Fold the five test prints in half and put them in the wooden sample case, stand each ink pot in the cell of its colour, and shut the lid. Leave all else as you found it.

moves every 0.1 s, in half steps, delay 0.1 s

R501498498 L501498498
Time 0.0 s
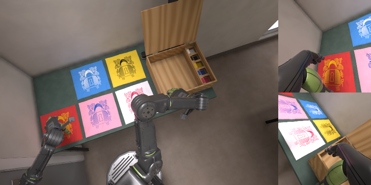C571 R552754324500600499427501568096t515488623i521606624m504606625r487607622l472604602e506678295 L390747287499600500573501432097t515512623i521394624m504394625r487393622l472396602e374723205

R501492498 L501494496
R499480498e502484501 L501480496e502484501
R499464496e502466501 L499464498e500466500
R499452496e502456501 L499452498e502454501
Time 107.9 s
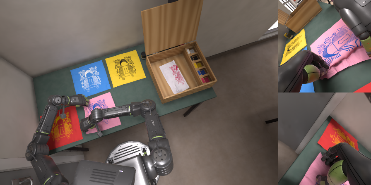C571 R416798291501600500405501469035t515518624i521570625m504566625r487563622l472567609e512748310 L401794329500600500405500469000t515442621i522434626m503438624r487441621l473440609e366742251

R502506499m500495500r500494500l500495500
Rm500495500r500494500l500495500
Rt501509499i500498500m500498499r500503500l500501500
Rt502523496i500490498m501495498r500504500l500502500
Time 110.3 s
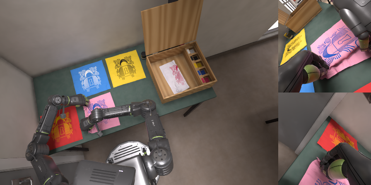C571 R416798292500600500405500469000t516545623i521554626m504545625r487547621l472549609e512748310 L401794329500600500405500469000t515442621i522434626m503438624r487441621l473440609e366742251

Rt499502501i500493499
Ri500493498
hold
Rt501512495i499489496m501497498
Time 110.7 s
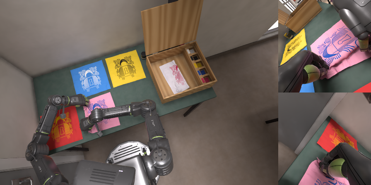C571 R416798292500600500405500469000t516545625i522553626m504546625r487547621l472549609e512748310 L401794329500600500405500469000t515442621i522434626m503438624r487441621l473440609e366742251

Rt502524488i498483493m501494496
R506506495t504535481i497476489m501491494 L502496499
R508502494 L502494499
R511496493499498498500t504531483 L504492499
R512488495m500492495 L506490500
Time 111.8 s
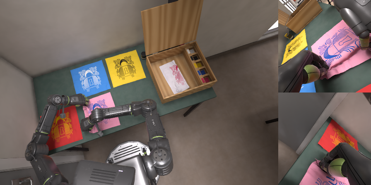C571 R417797291501600500405501468000t515550623i522554627m505545625r487547621l472549609e513747311 L401793329500600500405500469000t515442621i522434626m503438624r487441621l473440609e366742251

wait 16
R502494499t504527485i497477490m500494496r500501500l500501500
R502488499t502509495i498492496m499508501r500509501l499507501
R502482499t501482502i499512500m499523502r499520502l498521501
R501480498t502472502i500519500m500530502r500528501l500527500
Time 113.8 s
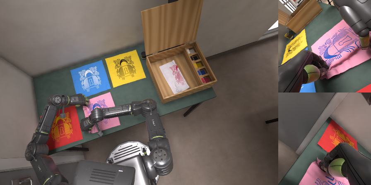C571 R417795291501600500405501468000t514550622i521555627m503548624r487552622l472553610e513747311 L401793329500600500405500469000t515442621i522434626m503438624r487441621l473440609e366742251

R501478498502500501500i500519499m500522502r501520500
R499478498t499479500m501513499r501510498
R495480496r501504499l501504499
R490482493m501503499
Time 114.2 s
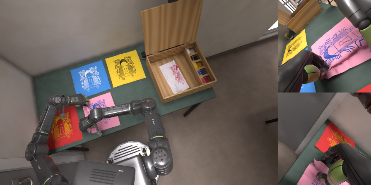C571 R417791291501600500405501468038t515521625i521575626m503575626r487575622l472578610e513745312 L401793329500600500405500469000t515442621i522434626m503438624r487441621l473440609e366742251

R486484490
R485486489t500499500
R488490492
R492494493
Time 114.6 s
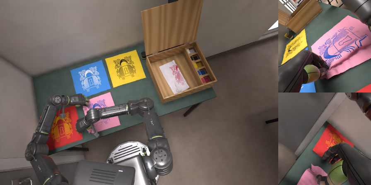C571 R413788289501600500405501468044t515518624i521576626m504576625r488577622l472579609e509744312 L401793329500600500405500469000t515442621i522434626m503438624r487441621l473440609e366742251

hold
hold
hold
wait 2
R501502496
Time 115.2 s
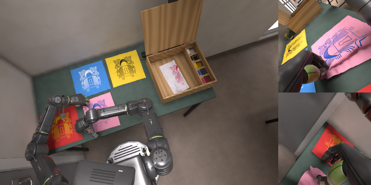C571 R412788289501600500405501468044t515517624i521576626m504576625r488577622l472579609e508744311 L401793329500600500405500469000t515442621i522434626m503438624r487441621l473440609e366742251

R502506494
R500510492
R501516490
R501520490
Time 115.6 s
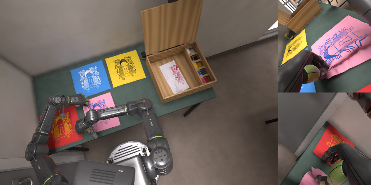C571 R412791287501600500405501468044t515517624i521576626m504576625r488577622l472579609e507745310 L401793329500600500405500469000t515442621i522434626m503438624r487441621l473440609e366742251

R500522494
R501522496
R502520499
R502514499
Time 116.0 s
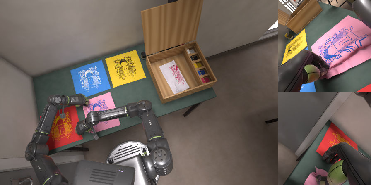C571 R412796287501600500405501468044t515517624i521576626m504576625r488577622l472579609e507748309 L401793329500600500405500469000t515442621i522434626m503438624r487441621l473440609e366742251

R502508499
hold
R502500499
hold
hold
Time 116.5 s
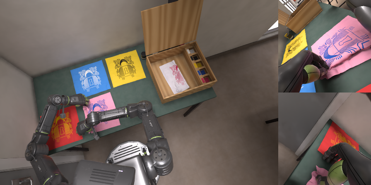C571 R412797286501600500405501468044t515517624i521576626m504576625r488577622l472579609e507748309 L401793329500600500405500469000t515442621i522434626m503438624r487441621l473440609e366742251

hold
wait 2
R502500499
R502502499
R502504499
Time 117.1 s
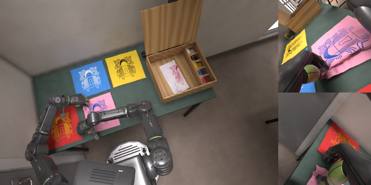C571 R412798286501600500405501468044t515517624i521576626m504576625r488577622l472579609e507748309 L401793329500600500405500469000t515442621i522434626m503438624r487441621l473440609e366742251

R502504501
R502504501
hold
R502504499500500500500i499501499
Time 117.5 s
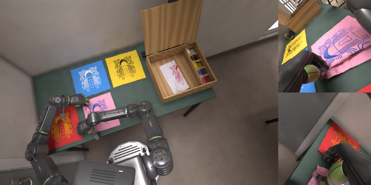C571 R412798286501600500405501468044t515517624i521575626m504576625r488577622l472579609e507749308 L401793329500600500405500469000t515442621i522434626m503438624r487441621l473440609e366742251

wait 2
Ri500501500
hold
Rt501501501
Rt501505500i500496500m500495500r500495500l500495500
R506504502
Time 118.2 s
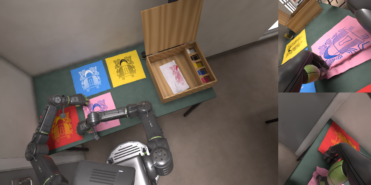C571 R412798286501600500405501468045t515517624i521577625m504576625r488577622l472579609e507749308 L401793329500600500405500469000t515442621i522434626m503438624r487441621l473440609e366742251

R508504502t500505500r500495500l500495500
R508504500t500505500i500497501m500495500r500495500l500495500
R508504500t500504500i500497500m500495500r500495500l500495500
R508504500t500504500i500496500m500495500r500495500l500495500
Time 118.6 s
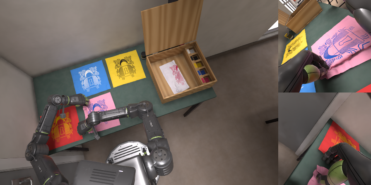C571 R413798287501600500405501468036t515521624i521572625m504570625r488570622l472572609e508749309 L401793329500600500405500469000t515442621i522434626m503438624r487441621l473440609e366742251

R510504503t500505500i500494500m500495500r500495500l500495500
R510502503m500495500r500495500l500495500
R510502501t500504500i500496500m500495500r500495500l500495500
R510504501t500504500i500494500m500495500r500495500l500495500
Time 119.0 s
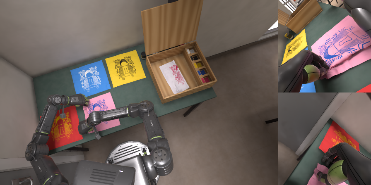C571 R414798287501600500405501468024t515526624i521567626m504563625r488563622l472565609e510749309 L401793329500600500405500469000t515442621i522434626m503438624r487441621l473440609e366742251

R510504501t500504500m500495500r500495500l500495500
R510504501t500504500i500494500m500495500r500495500l500495500
R510504503t500505500i500493499m500495500r500494500l500495500
R511504503t500505500i500492499m500495500r500494500l500495500
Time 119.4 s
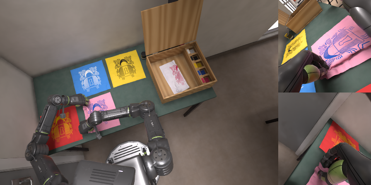C571 R415798288500600500405500468017t515529624i521565626m504558625r488558622l472559609e511749309 L401793329500600500405500469000t515442621i522434626m503438624r487441621l473440609e366742251

R511504503t500505500i500492499m500495500r500494500l500495500
R510504501t500505500i500494500m500495500r500494500l501495500
R508502500t500504500i500495500m500495500r500494500l501495500
R506504500t500504500i500495500m500495500l500495500
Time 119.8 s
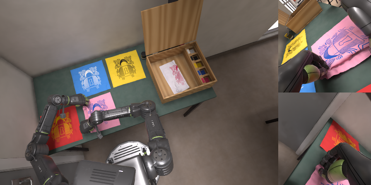C571 R416798288500600500405500468003t515536624i521556626m504551626r488550622l472553609e512749309 L401793329500600500405500469000t515442621i522434626m503438624r487441621l473440609e366742251

R506504500t500505500i500493499m500495499
Rt500506500i500492499l500498500
Ri500493498
Rt500509497m500496498
